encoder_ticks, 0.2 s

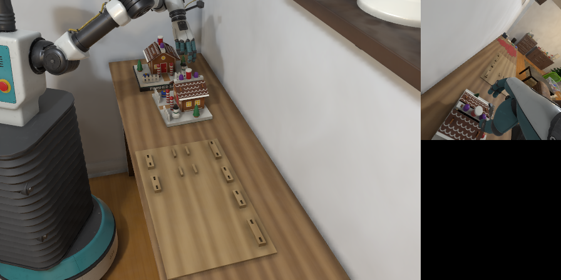R joints -6 131 100 111 -101 159, 379 -552 240, 0 -5 -100, -85 -53 3, 59, tips 15 10 124, 24 84 125, 6 84 125, -10 41 66, -22 39 60. Torso joints 185. Base. Camera -1072 -934 955, 78 15 -60, 21 -98 3
1980,3542,3187,3316,900,3857,59,15,10,124,24,84,125,6,84,125,-10,41,66,-22,39,60,185,0,0,2048

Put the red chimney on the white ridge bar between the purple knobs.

1980,3546,3182,3320,898,3852,60,15,10,124,24,84,125,6,84,125,-10,41,65,-21,39,59,185,0,0,2048
